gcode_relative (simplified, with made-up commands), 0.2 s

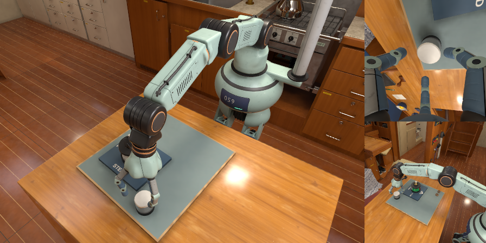R 740 35 102, 21 1 -98, -67 73 -14, 75, tips 0 -46 146, 40 23 147, -39 22 147. Base. Camera 974 342 713, -59 -43 -68, -59 81 0

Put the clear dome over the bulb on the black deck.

G91 G1 X-0.4 Y-0.2 Z-4.5 A0.0 B0.0 C0.0 S73.8
M100 (thumb) 0.0 2.1 -0.3
M100 (index) -1.6 -1.5 0.2
M100 (middle) 2.7 -1.1 0.0
